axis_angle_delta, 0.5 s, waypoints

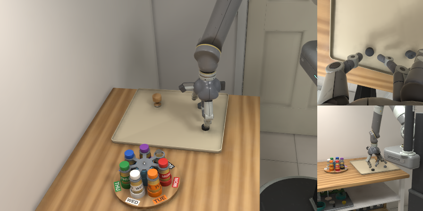R 510 -13 57, 4 2 -100, 1 -100 -2, 41, tips 0 -33 176, 30 125 157, 0 31 178, -30 123 158. Camera 649 1055 864, 3 -82 -57, -100 2 -8

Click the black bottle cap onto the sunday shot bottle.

position: 0.1 0.0 -0.8; rotation: -0.61 0.79 -0.01 0.2; gripper: 3.1; thumb: 0.0 0.4 0.0; index: 0.0 -0.1 0.1; middle: 0.0 -0.4 0.0; ring: 0.0 0.2 -0.1
